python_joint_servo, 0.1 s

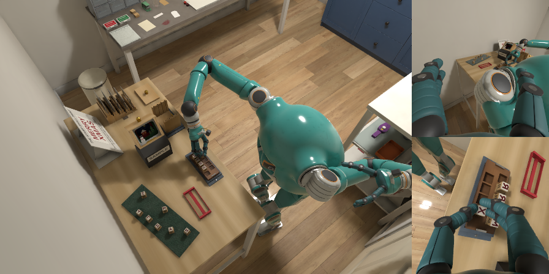R joints 93 87 -59 124 -60 64 -166, 405 -139 56, -6 54 -84, 76 57 32, 7, tips 0 -13 145, 12 7 144, -12 16 147. L joints -44 -4 133 129 4 92 -126, 0 302 311, 94 -32 -9, -32 -95 -2, 126, tips 0 75 145, 12 -74 147, -12 -74 147. Torso joints 404. Base. Camera 586 529 1245, -16 -53 -84, -94 33 -3
right.servo_j([1.622, 1.516, -1.028, 2.163, -1.050, 1.115, -2.895])
right.gripper.move(0.007)
right.move_thumb(0.000, -0.013, 0.145)
right.move_index(0.012, 0.007, 0.144)
right.move_middle(-0.012, 0.016, 0.147)
left.servo_j([-0.761, -0.073, 2.325, 2.246, 0.078, 1.602, -2.203])
left.gripper.move(0.126)
left.move_thumb(0.000, 0.075, 0.145)
left.move_index(0.012, -0.074, 0.147)
left.move_middle(-0.012, -0.074, 0.147)
torso.move(0.404)
base.move(0.000, 0.000, 0.000)

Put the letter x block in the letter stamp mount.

right.servo_j([1.621, 1.515, -1.029, 2.164, -1.054, 1.114, -2.894])
right.gripper.move(0.000)
right.move_thumb(0.000, -0.010, 0.144)
right.move_index(0.012, 0.006, 0.144)
right.move_middle(-0.012, 0.011, 0.145)
